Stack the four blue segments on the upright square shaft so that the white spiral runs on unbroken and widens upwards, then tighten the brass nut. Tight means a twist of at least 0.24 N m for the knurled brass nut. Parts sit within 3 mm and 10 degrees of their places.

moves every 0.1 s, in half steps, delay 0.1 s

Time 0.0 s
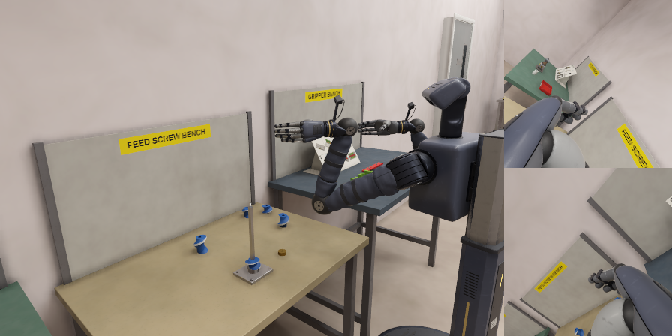C516 R638568638417506444444495583096t515488623i521606624m504606625r487607622l472604602e723643646 L533551557415505553553506584096t515512623i521394624m504394625r487393622l472396602e570629562

hold
B500500497
B500500488
B500500475
R503500501 B500500462
R505500502 L503498503 B500500451
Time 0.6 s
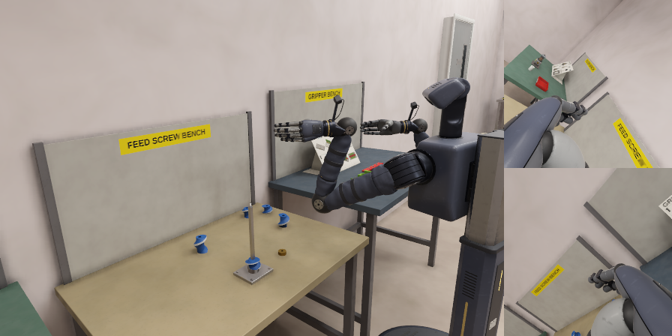C516 R645568641414506449449495586096t515488623i521606624m504606625r487607622l472604602e730643643 L534551567419505559559505581096t515512623i521394624m504394625r487393622l472396602e572629569

B500500442
L502500504 B500500435
B500500428
B500500423
B500500421
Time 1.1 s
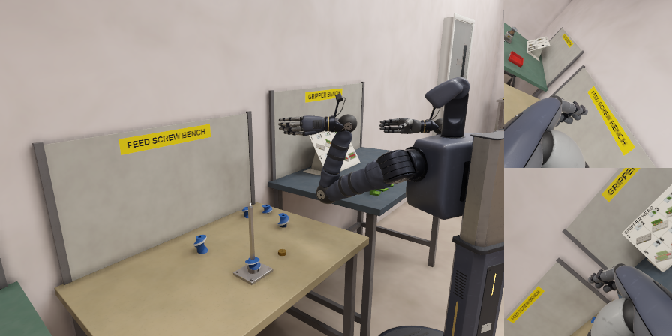C516 R672568648404506472472495596096t515488623i521606624m504606625r487607622l472604602e754643629 L546551604436505576577506564096t515512623i521394624m504394625r487393622l472396602e583629596

B500500422
R502500499 B500500423
B500500427
B500500432
B500500440
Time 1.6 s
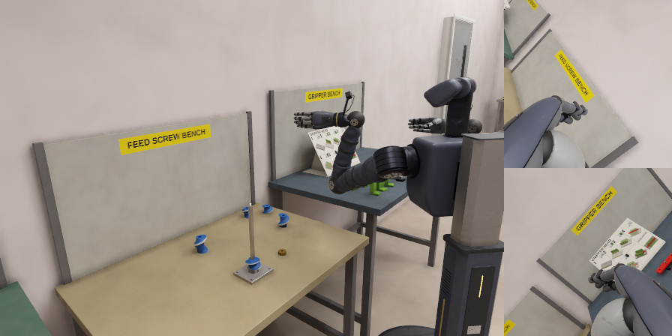C516 R703568648400505499499495600096t515488623i521606624m504606625r487607622l472604602e776643607 L570551639459505591591506541096t515512623i521394624m504394625r487393622l472396602e603629622

B500500449
R497498500 B500500461
L497500498 B500500472
R496500499 B500500484
R496500500 L495500497
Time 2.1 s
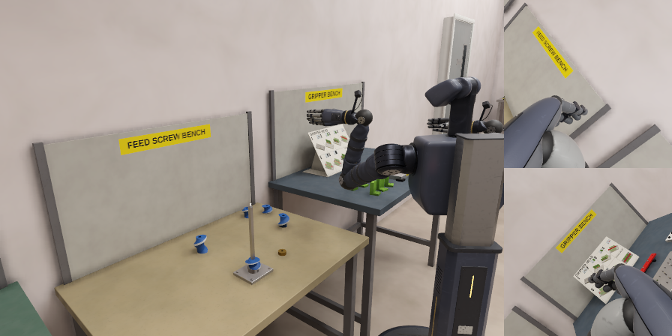C516 R717568645401506513512495599096t515488623i521606624m504606625r487607622l472604602e785643594 L584551654472505596596506528096t515512623i521394624m504394625r487393622l472396602e615629632

hold
L498500499
hold
hold
E501500
E516497
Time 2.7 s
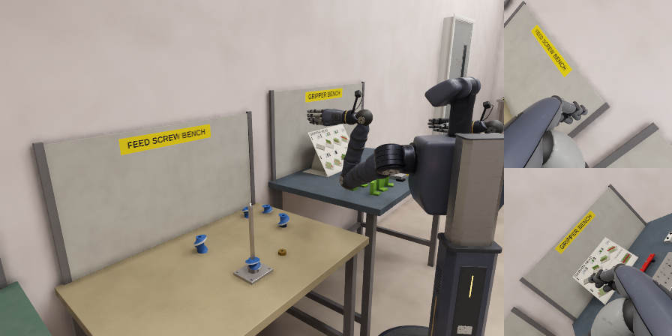C516 R717568645401505513512495599096t515488623i521606624m504606625r487607622l472604602e785643594 L584551653472505596596506528096t515512623i521394624m504394625r487393622l472396602e615629633

E544491
E578484
E606478
E619476
E614477
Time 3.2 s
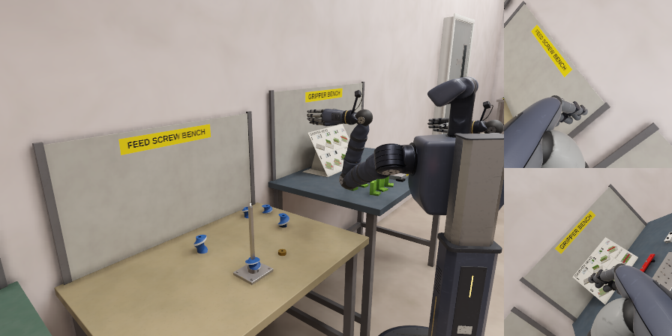C516 R716568645401506513512495599096t515488623i521606624m504606625r487607622l472604602e785643594 L584551653472505596596506528096t515512623i521394624m504394625r487393622l472396602e615629633

E591482
E556489
hold
hold
hold
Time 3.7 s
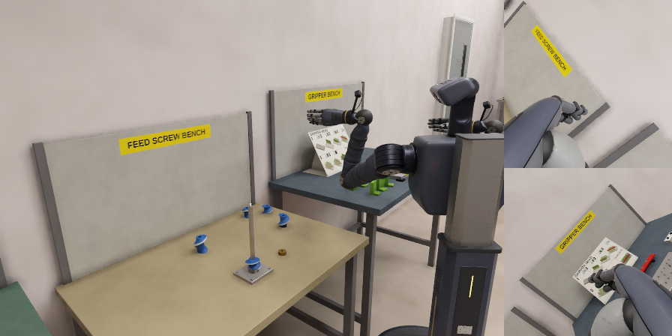C516 R716568645401506513512495599096t515488623i521606624m504606625r487607622l472604602e785643594 L584551653472505596596506528096t515512623i521394624m504394625r487393622l472396602e615629633

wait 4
Lr500503501
Li501500500m501500500r500525500l501510505
Li502500500m502500500r501555484l504540505
Lr502559458l507562484
Li502500500r502539446l506553457
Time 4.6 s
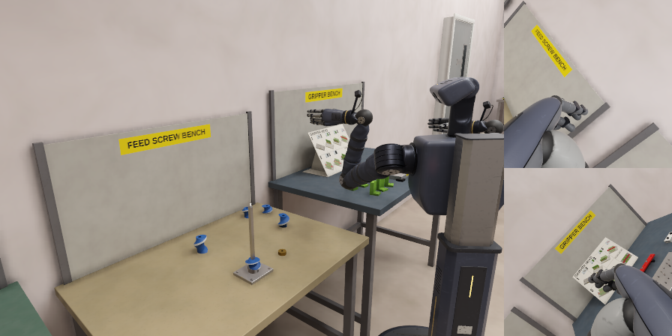C516 R716568645401506513512495599096t515488623i521606624m504606625r487607622l472604602e785643594 L584551653472505596596506528096t515512623i522395624m505394625r488435615l474422610e615629633

Ll503525456
Lr501502484l500503472
Lr501500496l500500493
L494500502t500495501i500508501m500505500l501499496
L479504513497500499500t500488501i500514501m500512500e513502500
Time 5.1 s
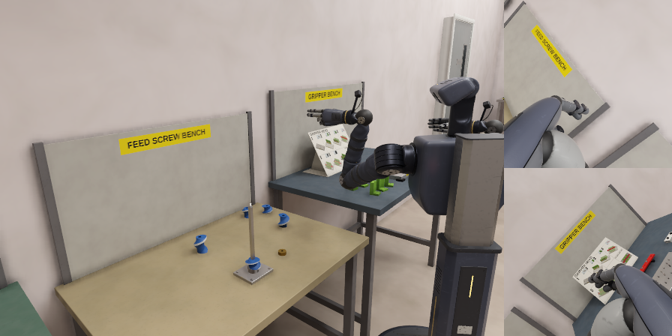C516 R716568645401506513512495599096t515488623i521606624m504606625r487607622l472604602e785643594 L584551653472505596596506528096t515512623i524395624m506394625r490460567l478462562e615629632

L458508526492500496500m500512500e522502504
L437512541490502495500t500494500i500504500m500505500l500500499
L421516550489502493500t500496500i500501500m500505500
L412522553487502493500t500488501i500506500m500506500r500500498l500500499
L408528554485502492500t500497500i500501500m500503500r499500500l500501500e464498492
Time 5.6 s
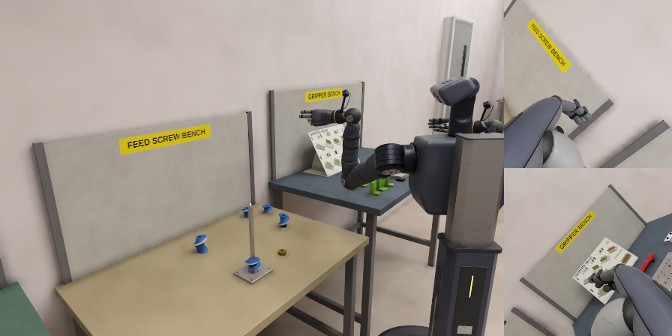C516 R717568645401505513512495599096t515488623i521606624m504606625r487607622l472604602e785643594 L569554663474514595596503526077t515499624i524408626m506407625r491460566l479461560e614629632

L409536551483502493500l500500501
L414540548484500495500l500500501
L423546543484502497500
L434548535486502496500t500501500
L446548527486502496500
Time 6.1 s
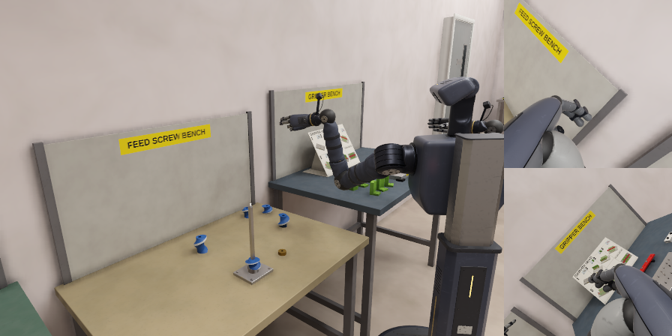C516 R716568645401506513512495599096t515488623i521606624m504606625r487607622l472604602e785643594 L547565676477529593597502523073t515497624i524409626m506409625r490460566l479461560e607629630

L454548521489502497500e480514483
L453560519489502497500e480522477
L448576516488504495500
L447588512488506495500
L451592505490504495500
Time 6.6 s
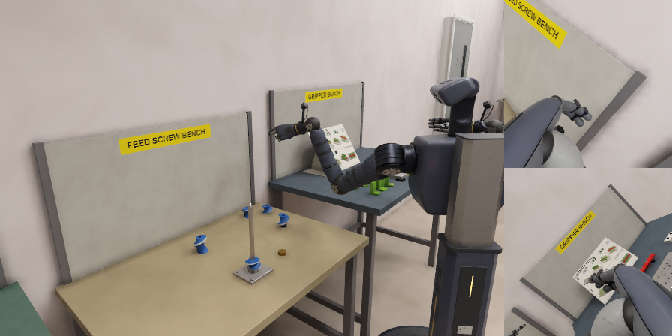C516 R716568645401506513512495599096t515488623i521606624m504606625r487607622l472604602e785642594 L533583681481540590598500520074t515498624i524409626m506409625r490460566l479461560e602635624

L460584500492504494500
L470576497494504494500
L475570493494502495500
L478570490496502495500e501530470
L479580488496500495500e504534467
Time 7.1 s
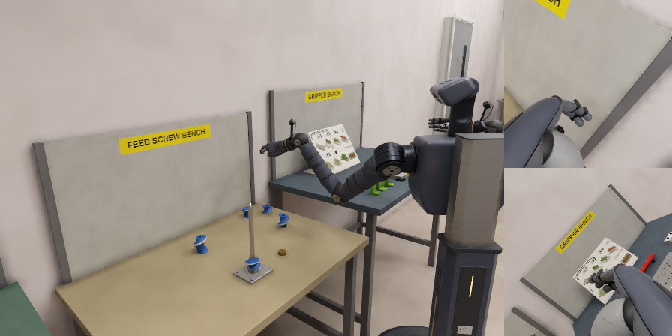C516 R716568645401506513512495599096t515488623i521606624m504606625r487607622l472604602e785642594 L524604681487546588599497517074t515498624i524409626m506409625r490460566l479461560e602643616

L480594483496500493500e514538464
L485604479495498491500e516542457
L490604476495496491500e514544450
L496606474495496491500
L497604471496494493500
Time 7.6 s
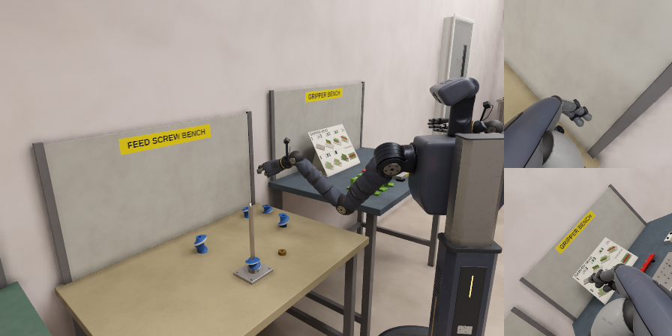C516 R716568645401506513512495599096t515488623i521606624m504606625r487607622l472604602e785643594 L520630676489551586598490518074t515498624i524409626m506409625r490460566l479461560e606654605

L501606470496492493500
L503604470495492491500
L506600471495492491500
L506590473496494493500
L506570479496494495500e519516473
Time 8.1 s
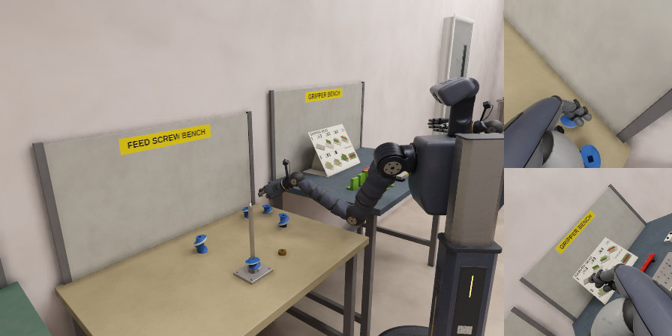C516 R716568645401506513512495599096t515488623i521606624m504606625r487607622l472604602e785643594 L521658668488555583596484525074t515498624i524409626m506409625r490460566l479461560e616661597

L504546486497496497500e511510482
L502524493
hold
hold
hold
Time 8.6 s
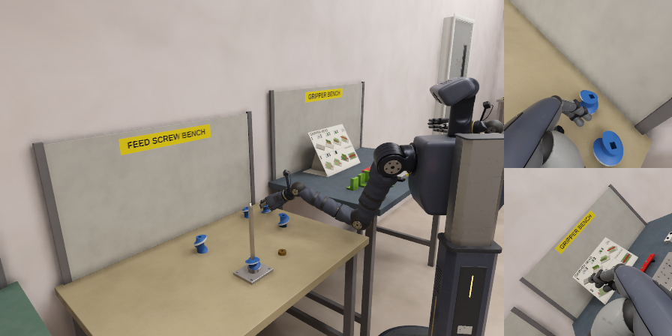C516 R716568645401506513512495599096t515488623i521606624m504606625r487607622l472604602e785643594 L522666665487556582595483527074t515498624i524409626m506409625r490460566l479461560e617663594

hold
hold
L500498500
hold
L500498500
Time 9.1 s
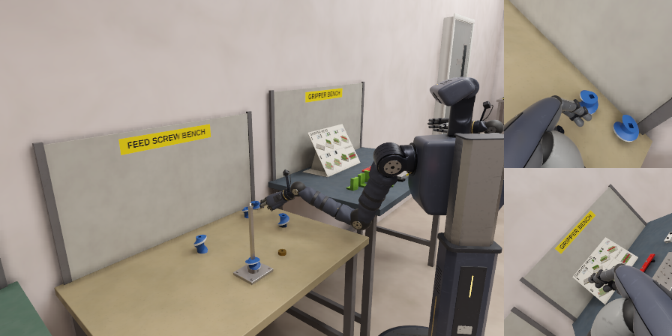C516 R716568645401506513512495599096t515488623i521606624m504606625r487607622l472604602e785643594 L522666665487556582595483527074t515498624i524409626m506409625r490460566l479461560e617663594

hold
hold
L492480500499498503500
L483458499497498505500
L474436498497496505500
L469422495496496508500
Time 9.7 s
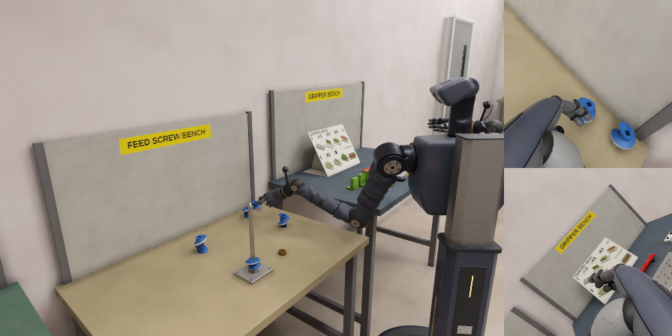C516 R716568645401506513512495599096t515488623i521606624m504606625r487607622l472604602e785643594 L518658665484557580595485529074t515498624i524409626m506409625r490460566l479461560e614661597

L463410497495496510500
L460408500493494511500
L456412507492492513500e448464529
L457428518489490518500
L472486532487490519500
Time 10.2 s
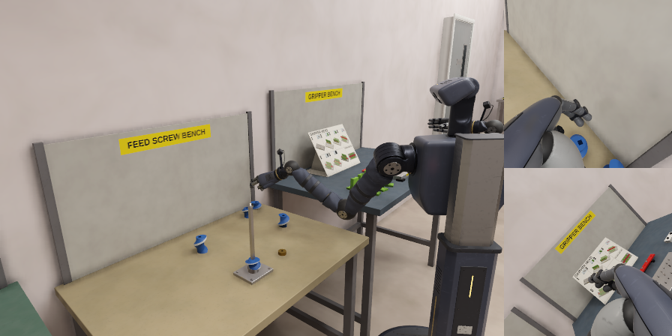C516 R716568645401506513512495599096t515488623i521606624m504606625r487607622l472604602e785643594 L507636666473560575594499535074t515498624i524409626m506409625r490460566l479461560e602652604

L492546542488490516500
L510582545490492514500
L517592541493494511500
L518596538494496508500e530514495
L518594536494496508500e523508499
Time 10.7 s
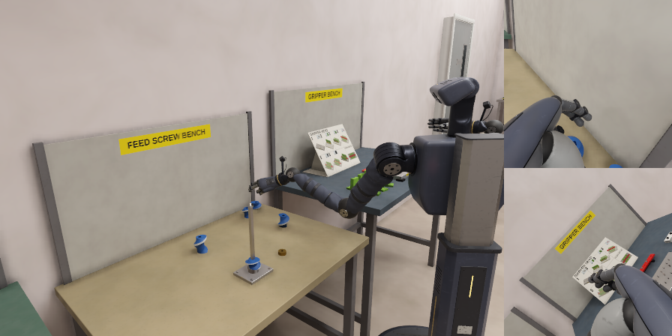C516 R716568645401506513512495599096t515488623i521606624m504606625r487607622l472604602e785643594 L508655677461563567590513541074t515498624i524409626m506409625r490460566l479461560e608654605

L512584538496496508500e515500508
L502572541497496505500
L491558545
L483546545498500501500
L480538542
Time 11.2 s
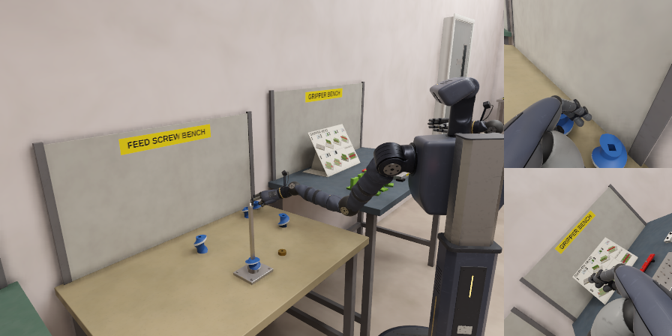C516 R716568645401506513512495599096t515488623i521606624m504606625r487607622l472604602e785643594 L507673688457563565589517542074t515498624i524409626m506409625r490460566l479461560e607650610

L480532538
L486524529
L490516522
hold
hold
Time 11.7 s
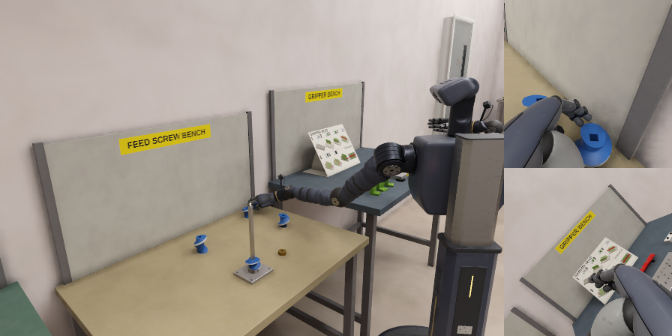C516 R716568645401506513512495599096t515488623i521606624m504606625r487607622l472604602e785643594 L504679695457563564589518542074t515498624i524409626m506409625r490460566l479461560e599643615

L500500500
Lt500495500i500504500m500504500
Lt500487500i500511500m500512500
Li500511500
Lt500488500i500511500m501512500
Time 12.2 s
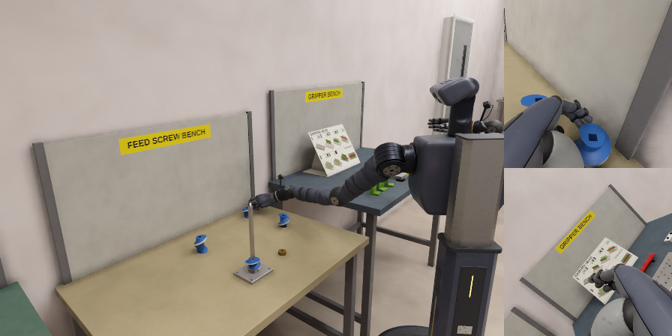C516 R716568645401506513512495599096t515488623i521606624m504606625r487607622l472604602e785643594 L504679695457563564589517542055t515488624i524417626m506418625r490460566l479461560e599643615

Lt500502500i500504500m501512500
Li500499500m500512500
Lm500512500
Lt500497500i499502500m500499500r500500499l500500499
Lt500491500i499506500m500499499r500500498l500500498
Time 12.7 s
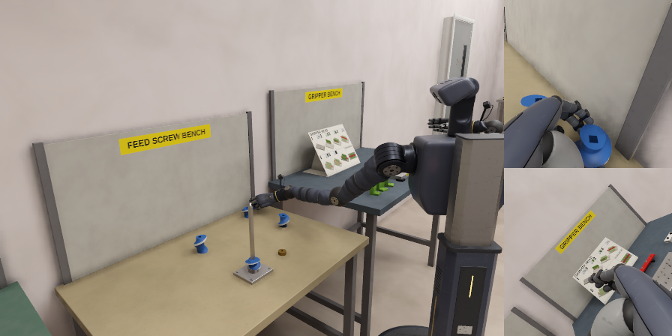C516 R716568645401506513512495599096t515488623i521606624m504606625r487607622l472604602e785643594 L504679695457563564589517542049t515490624i524418626m507433626r490460566l478461560e599643615

Lt501486499i499508499m500500498r500500497l501500497
Lr500500497
Lt501488499i500509499m500503499r500500497l501499497
Li500510499m500503499r500500497
Lr500500497l501500498
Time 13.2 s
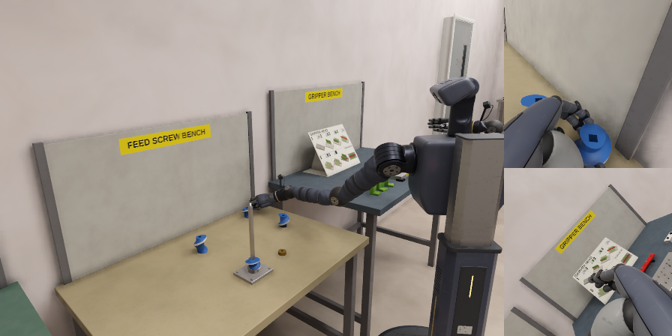C516 R716568645401506513512495599096t515488623i521606624m504606625r487607622l472604602e785643594 L504679695457563564589517542046t515486624i524419625m507432624r490460562l479460556e599643615

Lr500500497l500500498
L500496500
L499478498r500499497l500499498
L498456494500498500500
L495440476500490500500
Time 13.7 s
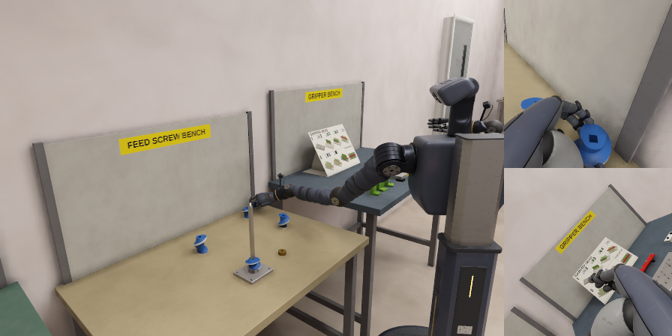C516 R716568645401506513512495599096t515488623i521606624m504606625r487607622l472604602e785643594 L503675694457563564589517543046t514486625i525420625m507432624r490460558l478459553e601643615

L489434459500482500500t503488498i498509499r500499498l500499498
L480440437500472500500
L476448424500464500500
L474452416500462500500t502488499r500498499
L474454416500462500500
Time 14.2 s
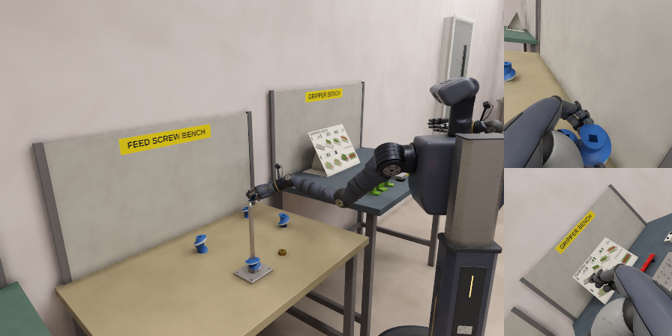C516 R716568645401506513512495599096t515488623i521606624m504606625r487607622l472604602e785643594 L498660677442564551575517564046t515486624i524419625m507432624r490458556l478458551e605645616

L476454415500462500500
L476454415501460502500
L476454417501460502500
L478454417500462500500
L482456416500462500500
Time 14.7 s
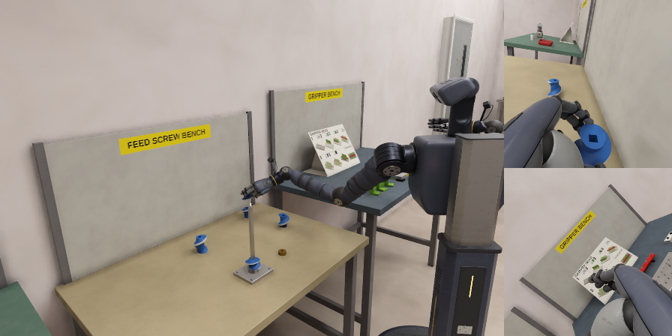C516 R716568645401506513512495599096t515488623i521606624m504606625r487607622l472604602e785643594 L491648654428563529549517586046t515486624i524419625m507432624r490457556l478458551e602643617

L485456417500462500500
L486458416500462500500
L489458418500462500500
L494460420500462500500
L496462426500464500500
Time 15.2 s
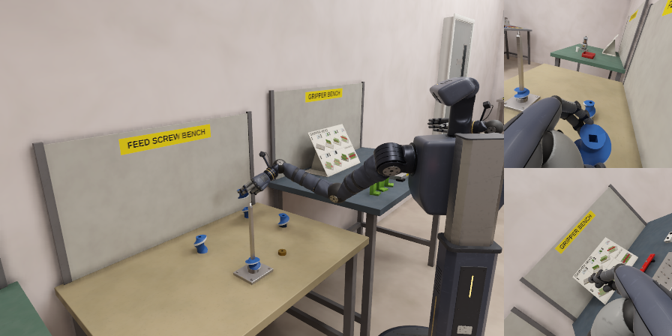C516 R716568645401506513512495599096t515488623i521606624m504606625r487607622l472604602e785643594 L488637631423563503517516597046t515486624i524419625m507432624r490457556l478458551e596638617

L498468434500468500500
L499472442500472500500
L501474443500474500500
L502474441500474500500
L504468434500470500500
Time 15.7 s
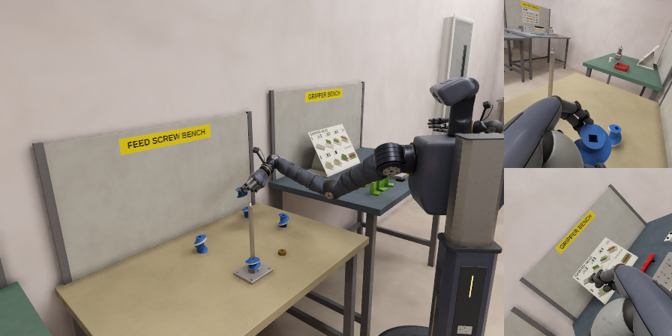C516 R716568645401506513512495599096t515488623i521606624m504606625r487607622l472604602e785643594 L488629614424563483491516598046t515486624i524419625m507432624r490457556l478458551e590634617

L508466424500466500500
L510466419500462500500
L514466416500462500500e470478492
L516466417500462500500
L518466417500462500500
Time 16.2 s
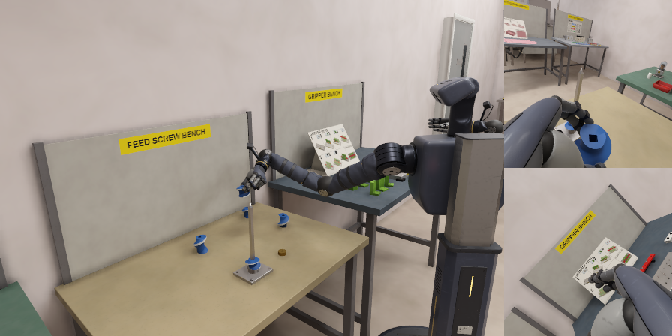C516 R716568645401506513512495599096t515488623i521606624m504606625r487607622l472604602e785643594 L491621592434563460460515590046t515486624i524419625m507432624r490457556l478458551e583629615

L518466417500462500500e474468498
L520466416500462500500e480460508
L525468419500462500500e480458508
L527468418500462500500e476458503
L526468416500462500500e470460492
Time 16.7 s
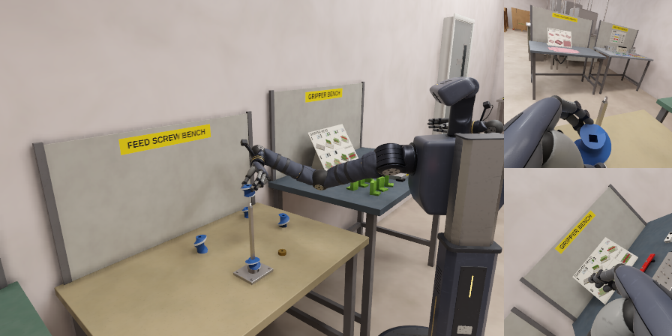C516 R716568645401506513512495599096t515488623i521606624m504606625r487607622l472604602e785643594 L498612569452564440431515571046t515486624i524419625m507432624r490457556l478458551e576619615

L526470416500462500500e467456489
L525472419500464500500e469456487
L524474428500468500500e471456486
L520478443500474500500e474468483
L515484460500482500500e480482483
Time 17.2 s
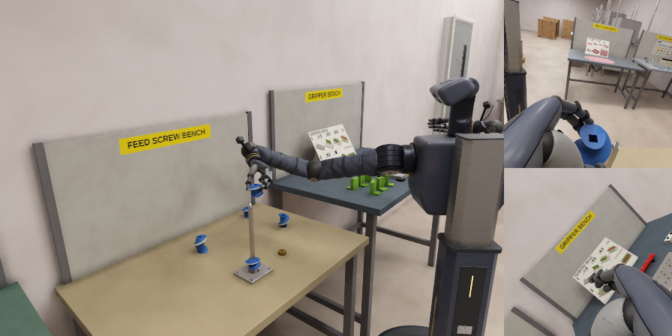C516 R716568645401506513512495599096t515488623i521606624m504606625r487607622l472604602e785643594 L505605549472564428413515547046t515486624i524419625m507432624r490457556l478458551e569609611

L506492479498490501500
hold
L500500500
hold
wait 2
L491498484
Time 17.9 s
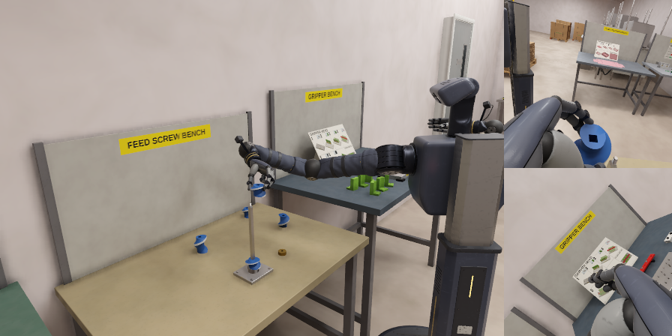C516 R716568645401506513512495599096t515488623i521606624m504606625r487607622l472604602e785643595 L506604546475563427411515543046t515486624i524419625m507432624r490457556l478458551e567608610

L480498469502502499500
L472498458
L472500458
L477504467499502498500
L485508478
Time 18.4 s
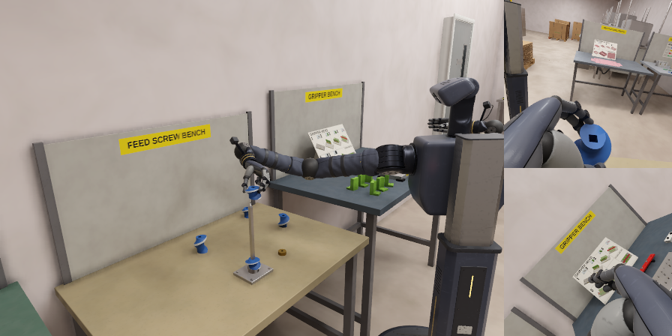C516 R716568644401506513512495599096t515488623i521606624m504606625r487607622l472604602e785643595 L500604538475564427411515544046t515486624i524419625m507432624r490457556l478458551e562605603

L492514488500502500500
L496520495
L500522500
L501522502
L501522502
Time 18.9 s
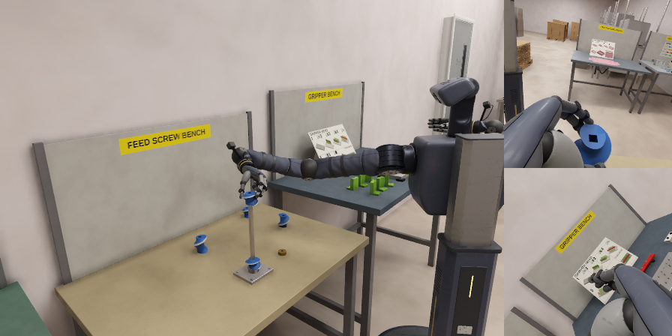C516 R716568645401506513512495599096t515488623i521606624m504606625r487607622l472604602e785643595 L499609535475564428412516545046t515486624i524419625m507432624r490457556l478458551e562607602

L500526500
L500536500
L500550500e508512506
L500566500e510518505
L500580500e511524503
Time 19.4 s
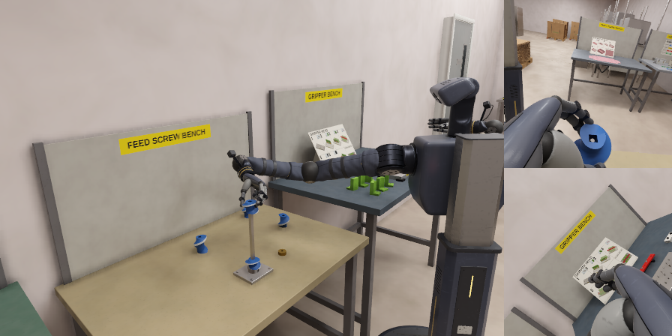C516 R716568645401506513512495599096t515488623i521606624m504606625r487607622l472604602e785642594 L498619535474564428412515545046t515486624i524419625m507432624r490457556l478458551e564610603

L501590502e510528499
L500590500i500509499m499502500
L500592500
L500590500
L500588500
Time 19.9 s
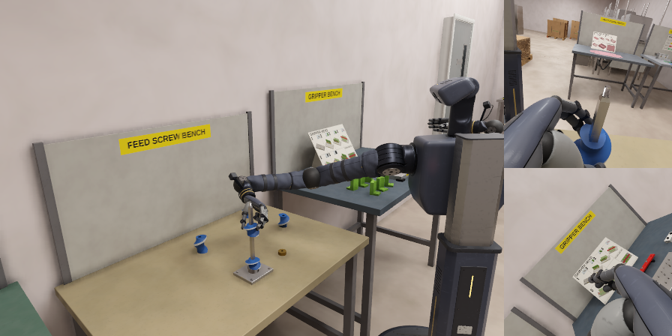C516 R716568645401506513512495599096t515488623i521606624m504606625r487607622l472604602e785643594 L498643535474564427412516545045t515486624i524419625m506432624r490457556l478458551e565618601

L501584502e500522479
L501570502e498516482
L500552500e497512482
L500534500e498508486
L500520500
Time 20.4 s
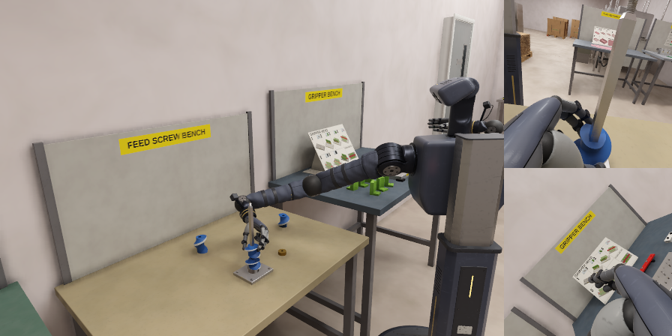C516 R716568645401506513512495599096t515488623i521606624m504606625r487607622l472604602e785642594 L498662535474564427412516545045t515486624i524419625m506432625r490457556l478458551e565623595

L500510500
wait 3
Lt500494500i499505500m500501500
Lt501500500i500501500m500501500
Lt500501500i500498500m500498500
Lt500503500i500497500m500497500
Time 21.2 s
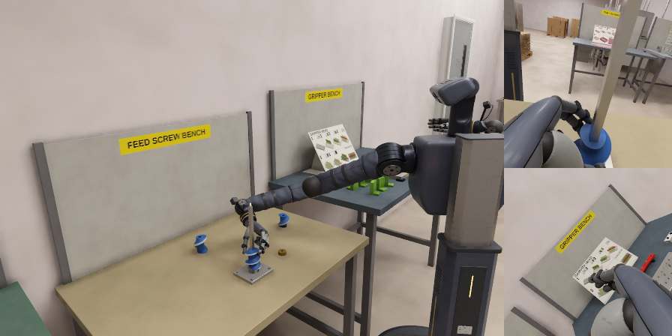C516 R716568645401506513512495599096t515488623i521606624m504606625r487607622l472604602e785643594 L498664535474564428412516545048t515488624i524418625m506432625r490457556l478458551e565623595

Lt500504500i500496500m500496500
Lt500507500i500493500m500488500r500501502l500501501
Lt500505500m500484500r500503503l501503503
Li499498500r500502506l501502505
Li499502500r500501504
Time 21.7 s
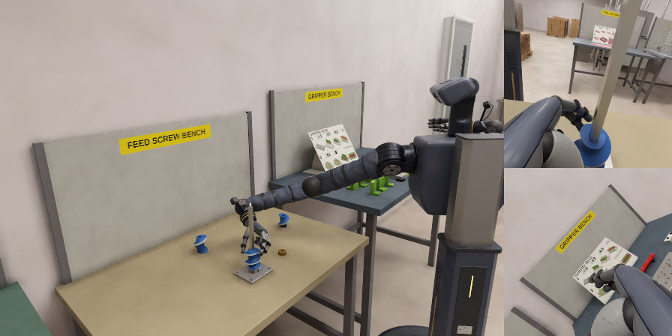C516 R716568645401506513512495599096t515488623i521606624m504606625r487607622l472604602e785643594 L498664535474564428412516545066t515494624i524411626m506415625r490460559l479461554e565623595

Lr500500503l500500502
Li500501500r500500502l500500502
Lr500500502
Lr500500502
Lr500500502l500500502
Lr500500502
Lr500500502
L503498503t500503500i500496500m501495501l501500501
L509490516
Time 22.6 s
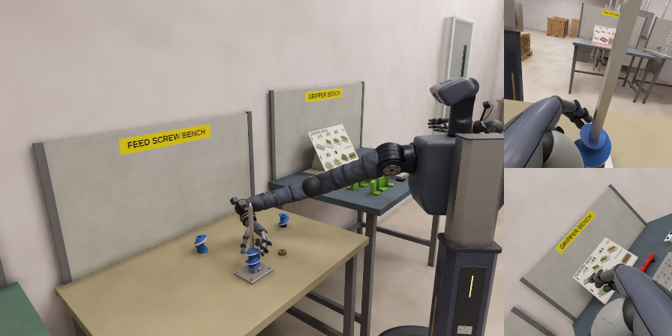C516 R716568645401506513512495599096t515488623i521606624m504606625r487607622l472604602e785643594 L498663535474564428412516545066t515494624i524413626m506413625r490460565l478461559e565623595

L517482534
L527470559500502500500
L528462577502504499500e539490570
L507464588504516499500e535480566
L481474594508526498500
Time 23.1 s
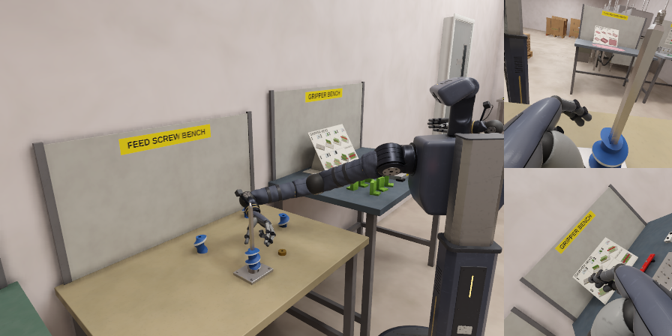C516 R716568645401506513512495599096t515488623i521606624m504606625r487607622l472604602e785643594 L504657550473565429413515548073t515497624i524409626m507408626r490460566l479461559e573621610

L463482595510534497500
L458484595510536499500
L460486594510536499500
L464488593512536498500e518476530
L468494592513538500500e523478533
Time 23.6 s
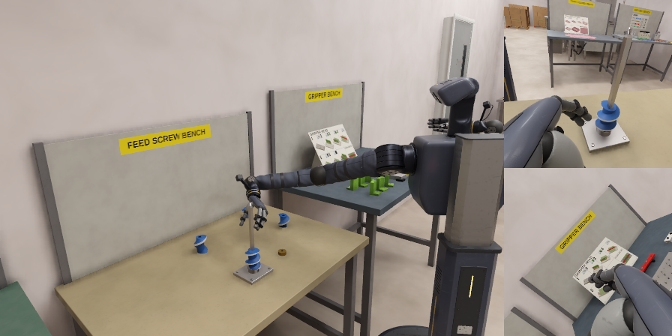C516 R716568645401506513512495599096t515488623i521606624m504606625r487607622l472604602e785643594 L493652575455572447433511573073t515497624i524409626m507408626r490460566l479461559e578616618

L473498588511538503500e529484533
L481504586509538503500e534492534
L486508582511536503500
L492508574510532505500
L497510564508528506500
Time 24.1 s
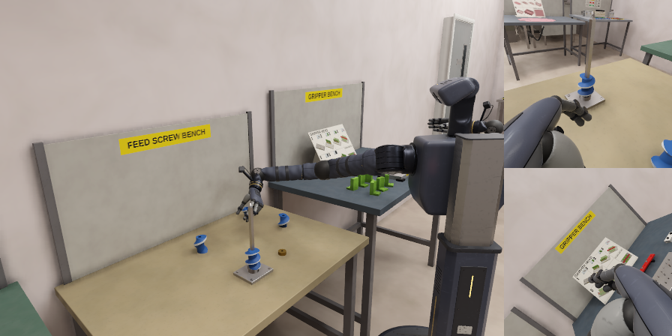C516 R716568645401506513512495599096t515488623i521606624m504606625r487607622l472604602e785643594 L487653600440575473460502592073t515497624i524409626m507408626r490460566l479461559e586614626

L500512554508526504500
L502512552508526504500
L506514559508528506500e541500525
L511516570508532506500e548504525
L516518579508534506500e551510522
